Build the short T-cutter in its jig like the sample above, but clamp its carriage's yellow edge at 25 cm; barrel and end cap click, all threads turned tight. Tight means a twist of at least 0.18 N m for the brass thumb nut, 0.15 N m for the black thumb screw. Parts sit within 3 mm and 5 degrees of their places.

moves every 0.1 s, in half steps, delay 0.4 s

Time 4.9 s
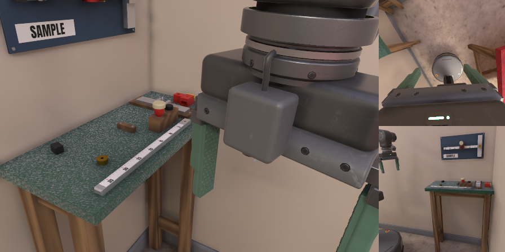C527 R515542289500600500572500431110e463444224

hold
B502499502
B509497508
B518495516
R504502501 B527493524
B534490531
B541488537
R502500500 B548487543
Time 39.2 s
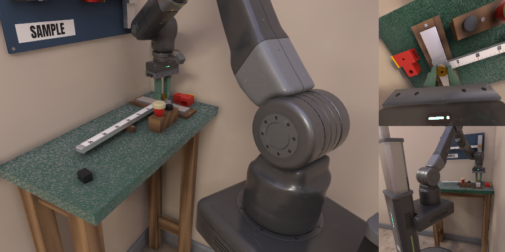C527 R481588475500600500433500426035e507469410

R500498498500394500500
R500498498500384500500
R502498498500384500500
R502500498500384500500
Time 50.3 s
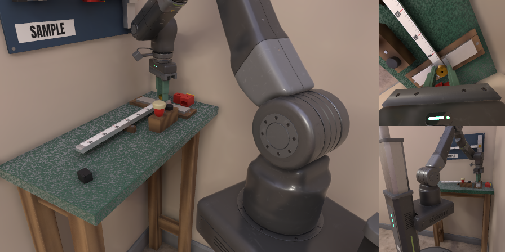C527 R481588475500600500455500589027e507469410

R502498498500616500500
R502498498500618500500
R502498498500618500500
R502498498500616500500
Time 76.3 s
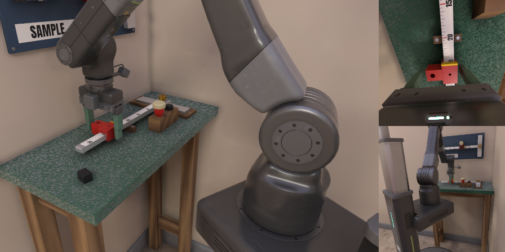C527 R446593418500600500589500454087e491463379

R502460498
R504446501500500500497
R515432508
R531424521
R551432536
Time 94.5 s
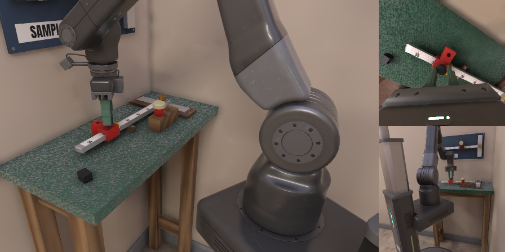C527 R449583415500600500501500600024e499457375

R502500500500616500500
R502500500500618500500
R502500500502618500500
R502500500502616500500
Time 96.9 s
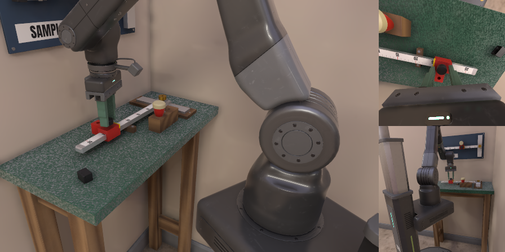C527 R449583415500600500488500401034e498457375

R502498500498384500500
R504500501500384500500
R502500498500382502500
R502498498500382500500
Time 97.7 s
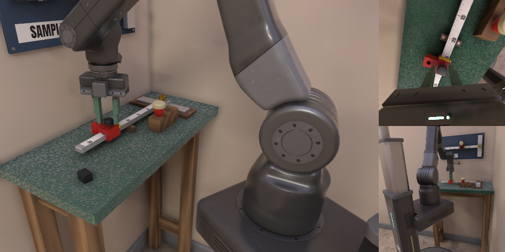C527 R449583415500600500600500506034e499457375

R502498498500384500500
R502498498500382500500
R502500500500382500500
R502500500500384500500
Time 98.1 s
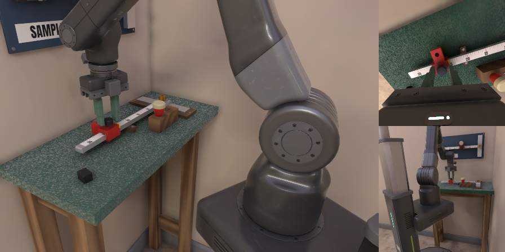C527 R449583416500600500558500582034e499457375

R502498500500384500500
R502498498500384500500
R502498498500384500500
R502498498500382500500
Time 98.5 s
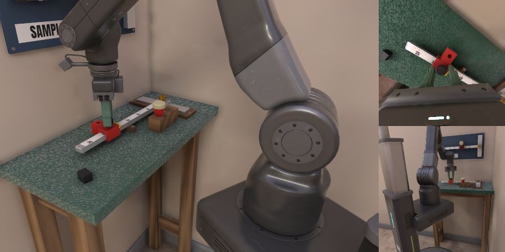C527 R449583416500600500472500596034e499457375

R502498500500382502500
R502500500500384502500
R504500501500384500500
R502498498500384500500
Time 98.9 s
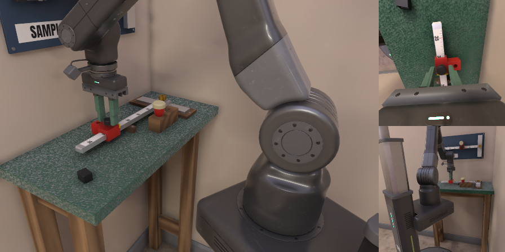C527 R449583415501600500407501538034e498457375

R502498498500392500479
R502498500500432500500
hold
hold
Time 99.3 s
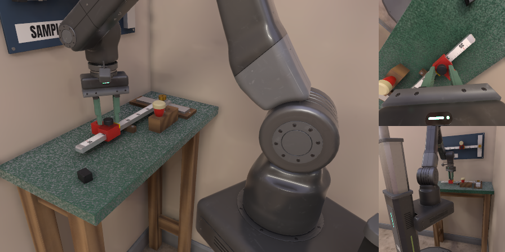C527 R449583416500600500413500451034e498457375

hold
hold
R502498498500508500500
R502498498500548500500
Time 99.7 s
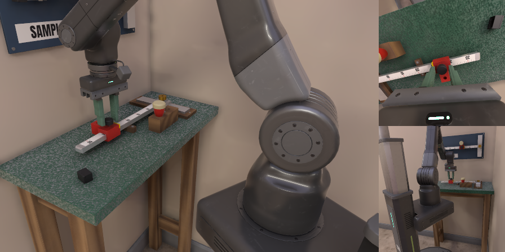C527 R449583416501600500439500420028e498457375

R502498498500594502500
R502498498500614500500
R502498500500616500500
R502500500500616500500
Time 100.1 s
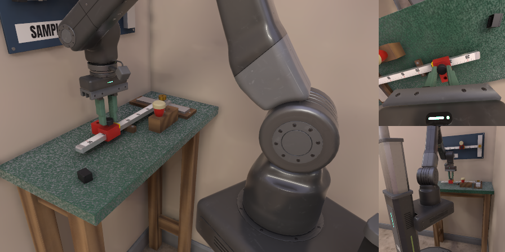C527 R449583415501600500433500425023e498457375

R502498498502616500500
R502498498500616500500
R502498500500616500500
R502498500500618500500
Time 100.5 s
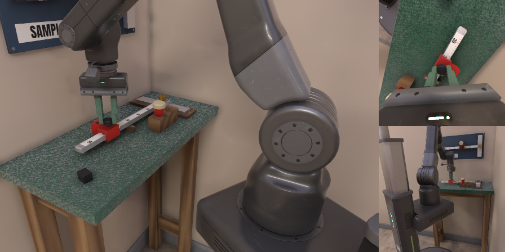C527 R449583415500600499400500501023e498457375

R502498500500618500500
R502498500500616500500
R500498500500616500500
R500500500502616500500
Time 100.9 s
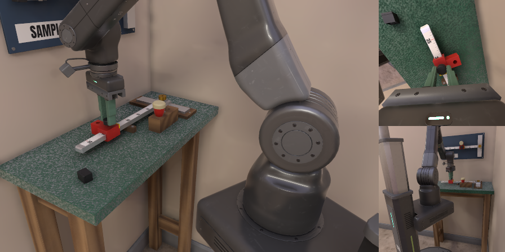C527 R449583415500600500438501579023e499457375

R500500500502616502500
R500500500502616502500
R502500500500616500500
R502498500500618500500
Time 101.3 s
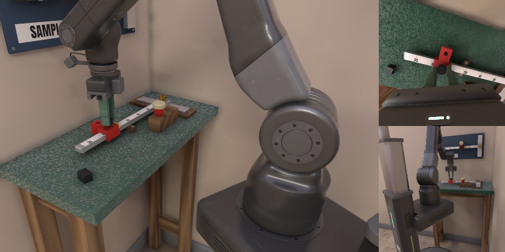C527 R450583415501600499523501597023e498457376

R502500500500618500500
R502500500500616500500
R502500500500616500500
R502500500502616500500
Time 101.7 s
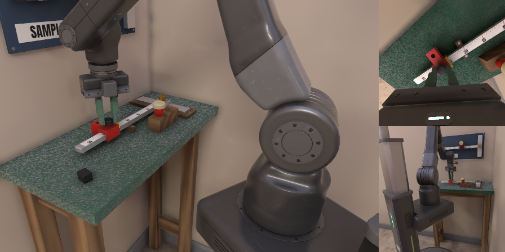C527 R449583415500600500590500543023e499457375

R502498500502616500500
R504498501500618502500
R504498501500618502500
R502498500500616500500
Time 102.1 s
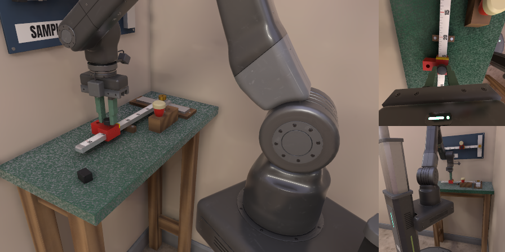C527 R449583415500600500590500456023e498457375

R502498498500608500500
R502498498500566500500
R502498498500522500500
hold
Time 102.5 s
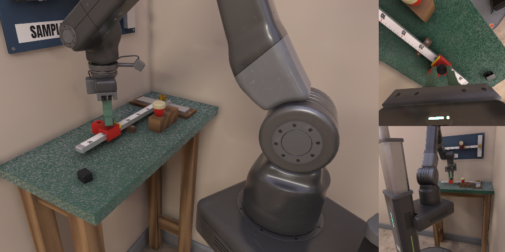C527 R449583416500600500521500402023e499457375

hold
R502498500500500500510
hold
hold
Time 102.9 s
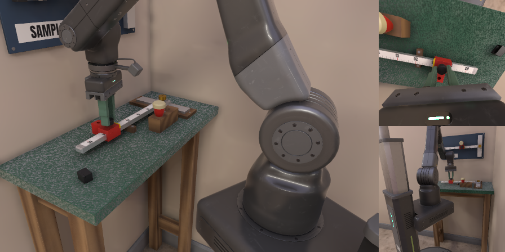C527 R449583415500600500481500402023e498457375

hold
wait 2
R502500498500492500500
R502500498500450500500
R502498498500406500500
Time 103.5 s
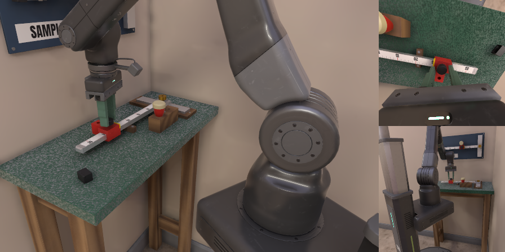C527 R449583416501600500481500402033e498457375

R502498500500388502500
R502498500500384502500
R502498500500384500500
R502498498500384500500
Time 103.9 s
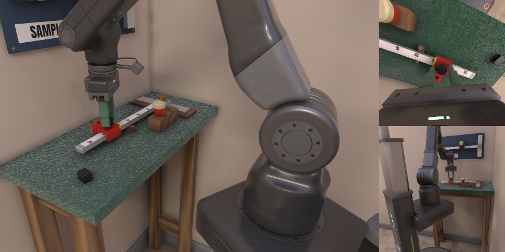C527 R449584415501600500508500400033e498457375

R502500498500382500500
R502500498500382500500
R502498500500384500500
R502498500500384500500
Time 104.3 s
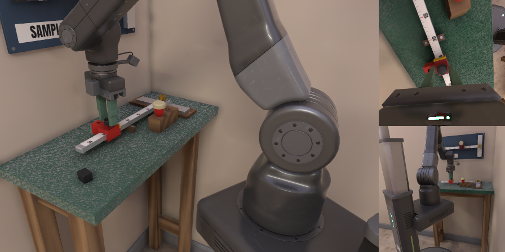C527 R449583416500600500582500443033e499457375

R502498500500384500500
R502498498500384500500
R502498498500384500500
R502498498500384500500
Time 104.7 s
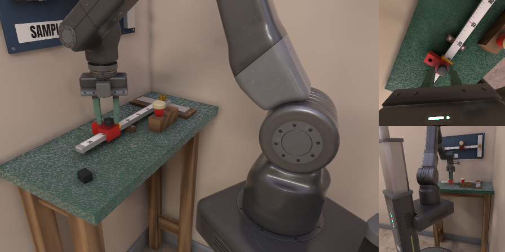C527 R449583416500600500596500529033e498457375

R502500500500384500500
R502500500500382500500
R504498501500382500500
R504498499500384500500
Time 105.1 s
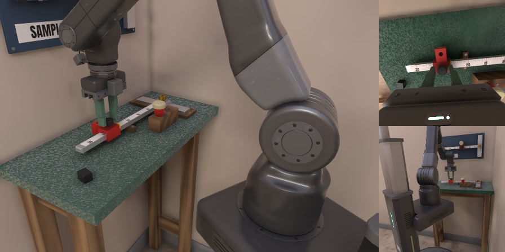C527 R449583415500600500538500593033e499457375

R502498498500384500500
R502498500500384500500
R502498500500384500500
R502500498500384500500
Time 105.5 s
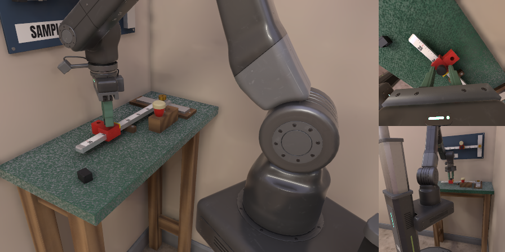C527 R449583416500600500451500587033e498457375

R502500498500384502500
R502498500500384502500
R502498500500382500500
R502498500500390500480
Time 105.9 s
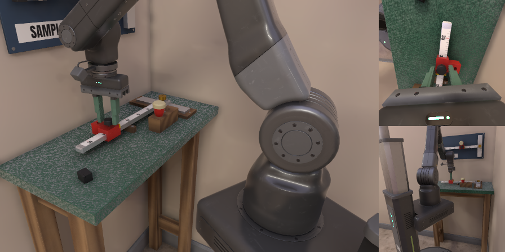C527 R449583415501600500401501516033e498457375

R502498498500434500500
R502498498500478500500
hold
hold
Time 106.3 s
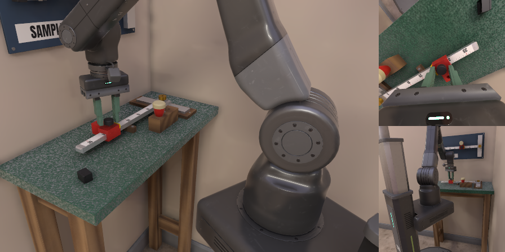C527 R449584415500600500426500433033e498457375

hold
R502498500500508500500
R502498500500550500500
R502498500500596500500
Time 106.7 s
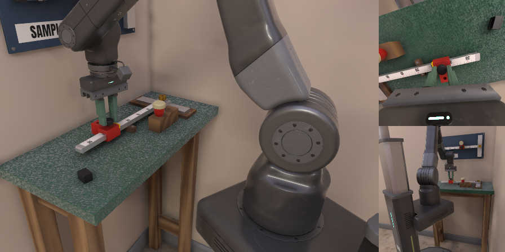C527 R449584415501600500440500420024e498457375

R502498500502614500500
R502498500502616500500
R502498498500616500500
R502500498500616502500
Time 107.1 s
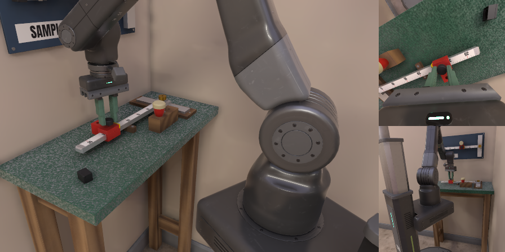C527 R449584415501600500421500439024e498457375

R502500498500616500500
R502498500500616500500
R502498500500618500500
R502498500500618500500
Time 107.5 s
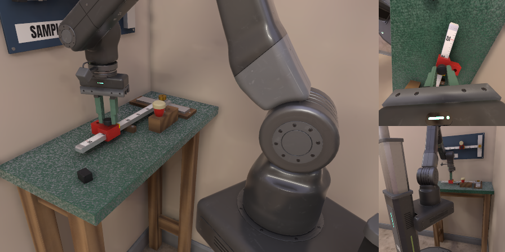C527 R449584415500600500403500523024e498457375

R500498500500616500500
R500498500500616500500
R502498498502616500500
R502498500502618502500
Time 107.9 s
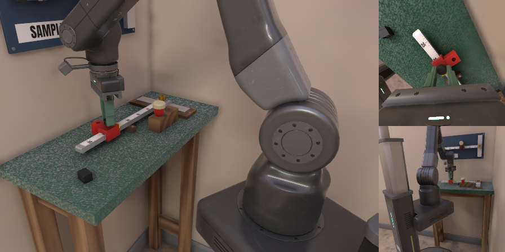C527 R450584415500600500458500591024e499457375

R502500500500618502500
R502500500500616500500
R500498500500616500500
R500498500500616500500
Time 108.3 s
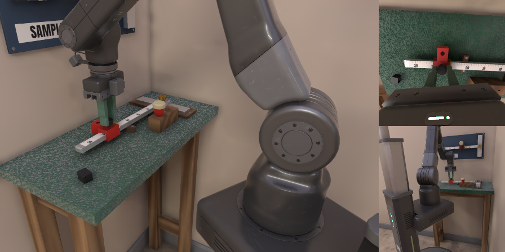C527 R449584415500600500544500590024e498457375

R502498500500618502500
R502498500502618502500
R502498500500616500500
R502500498500616500500
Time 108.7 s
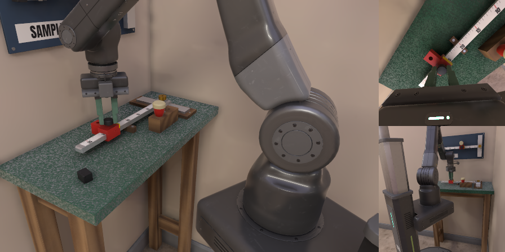C527 R449584415500600500598500521024e498457375

R502500498500616500500
R502498498500616500500
R502498500500618500500
R502498498500610500500
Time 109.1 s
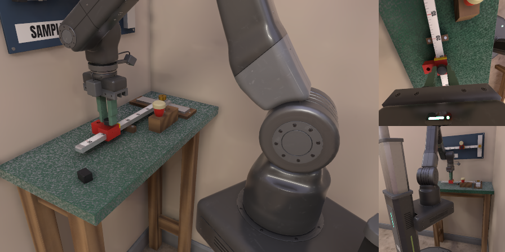C527 R449584416500600500578500437024e498457376

R502498498502566500500
R502498498502522500500
hold
hold
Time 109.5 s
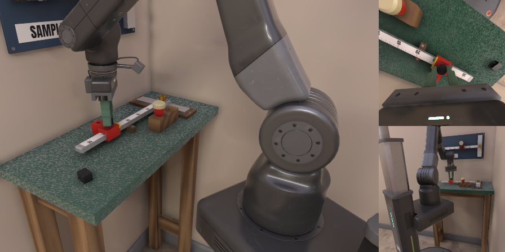C527 R449584416500600500500500400024e498457376

R502498500500500500510
hold
hold
hold
R502500500500492500500
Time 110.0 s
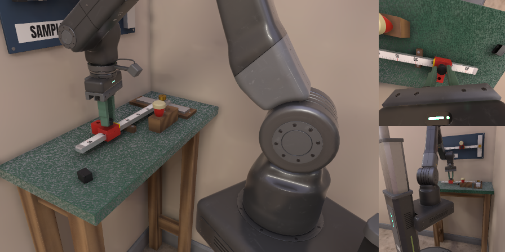C527 R449584415500600500480501402024e498457375

R502500498500450500500
R502498498500406500500
R504498501500388500500
R504498501498384500500
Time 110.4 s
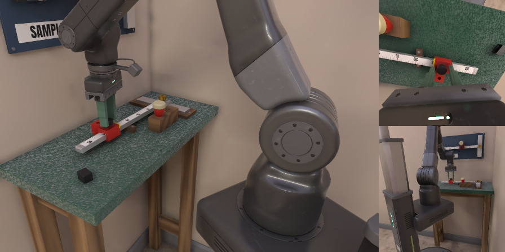C527 R449584415500600500481501402034e498457375

R502498498498382500500
R500498498500382502500
R502498498500384502500
R502500500500384500500
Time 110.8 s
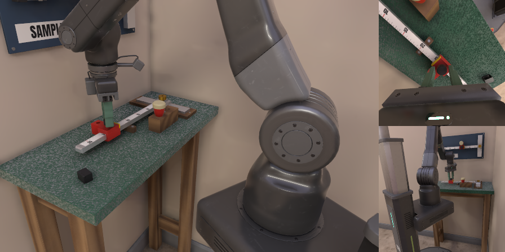C527 R450584416500600501549500413034e498457375

R502500500500384500500
R502498500500384500500
R502498498500384500500
R502498498500382500500
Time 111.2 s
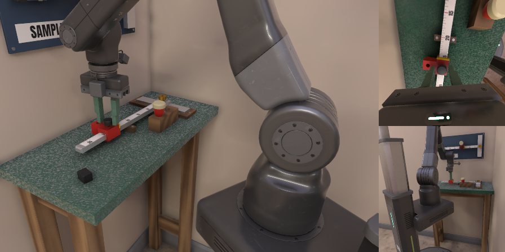C527 R449584415500600500599500484034e499457375

R502498498500382500500
R502498500500384500500
R502500500500384500500
R502500500500384500500
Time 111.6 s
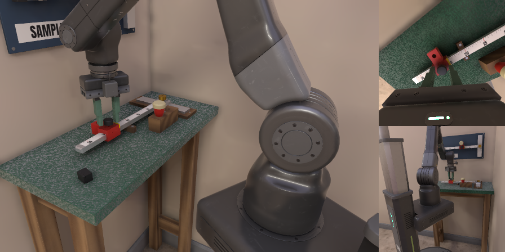C527 R449584415500600500574500567034e498457375

R502498498500384500500
R502498498500382500500
R504498499500382500500
R502498500500384502500
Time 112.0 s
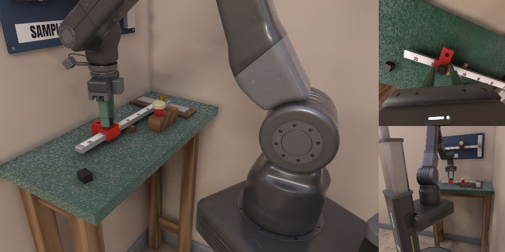C527 R449584415500600500494500600034e498457376

R502498500500384502500
R502498500500384500500
R502498498500384500500
R502500498500384500500
